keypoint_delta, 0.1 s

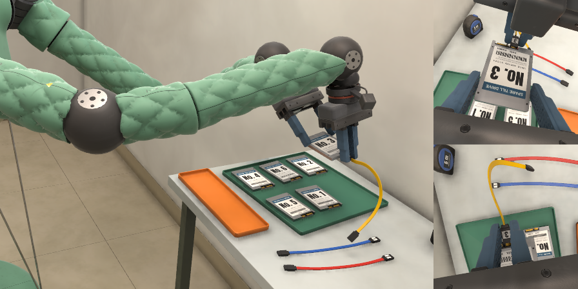R 331 485 1049, 25 96 -12, -81 14 -56, 13. L 279 481 1128, 53 62 -58, -80 14 -59, 69. Camera 671, 4 42 91, 100 -10 0

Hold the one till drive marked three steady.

R500499502490501492512498507 L502502497508496505492499493
